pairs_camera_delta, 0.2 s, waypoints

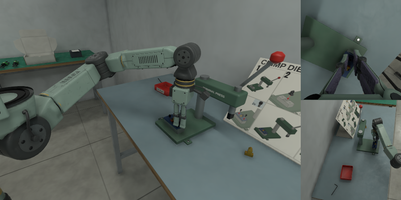R 115 80 592, 1 88 47, -50 41 -76, 14. Base. Camera 416, -1 -88 -47

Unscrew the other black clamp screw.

position x=-1 y=+1 z=-1 rotation rx=+0.2 ry=+24.7 rz=+13.0 grip=-8 | base forward=+0 left=+0 turn_left=+0.0
